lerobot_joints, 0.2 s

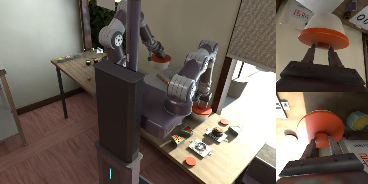R joints -4 64 5 94 -4 -1 4, 548 -151 102, 31 3 -95, -8 100 0, 45. L joints 1 -19 55 106 3 -11 -3, 496 195 390, 76 2 -65, -2 100 0, 44. Torso joints 825. Base. Camera -704 -522 946, 68 51 -53, 62 -78 5
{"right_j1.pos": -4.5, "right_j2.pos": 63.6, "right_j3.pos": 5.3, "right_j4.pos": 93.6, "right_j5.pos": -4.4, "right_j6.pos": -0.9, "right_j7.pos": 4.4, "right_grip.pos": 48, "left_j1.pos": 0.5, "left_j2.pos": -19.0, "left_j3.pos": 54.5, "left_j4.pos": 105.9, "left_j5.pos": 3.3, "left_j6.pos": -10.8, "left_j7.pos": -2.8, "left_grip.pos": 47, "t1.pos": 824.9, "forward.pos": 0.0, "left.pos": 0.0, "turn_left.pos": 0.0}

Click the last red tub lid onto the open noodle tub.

{"right_j1.pos": -4.3, "right_j2.pos": 63.5, "right_j3.pos": 6.5, "right_j4.pos": 95.2, "right_j5.pos": -2.6, "right_j6.pos": -5.9, "right_j7.pos": 2.5, "right_grip.pos": 37, "left_j1.pos": 0.5, "left_j2.pos": -19.1, "left_j3.pos": 54.5, "left_j4.pos": 106.0, "left_j5.pos": 3.4, "left_j6.pos": -11.0, "left_j7.pos": -2.9, "left_grip.pos": 36, "t1.pos": 825.3, "forward.pos": 0.0, "left.pos": 0.1, "turn_left.pos": 0.0}
